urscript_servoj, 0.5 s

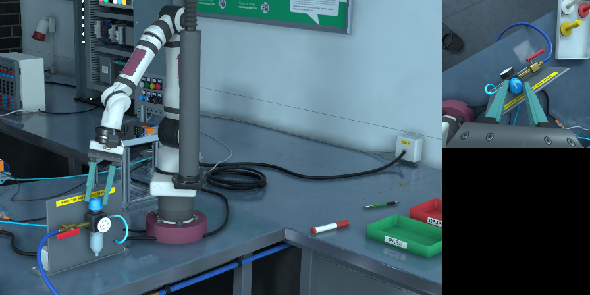R joints -54 -4 140 -12 33 128, 177 230 176, 18 19 -96, 97 15 21, 32. Camera -151 1929 770, 2 -97 -26, -100 -2 2
servoj([-0.9402, -0.0645, 2.4409, -0.2115, 0.5782, 2.2391])
rq_move(153)

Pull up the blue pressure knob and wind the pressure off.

servoj([-0.9439, -0.0480, 2.4139, -0.2255, 0.6309, 1.7967])
rq_move(254)
